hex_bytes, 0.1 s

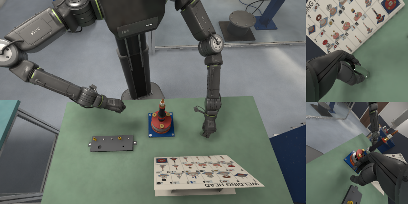R -201 733 344, 0 100 1, 99 0 12, 14, tips 13 26 104, 20 53 105, 5 52 105, -9 34 55, -18 33 50. L 283 894 263, 0 100 0, -3 0 100, 23, tips 13 -21 104, 20 -57 105, 6 -56 105, -8 -35 47, -18 -34 43. Base. Camera 936, -2 89 46, 100 2 0

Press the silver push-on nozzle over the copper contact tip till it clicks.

800800800800800800D348008008008008008008008008008008008008008008007FF7FF7C8800800800E67800800800800800800800800800800800800800800800800800800
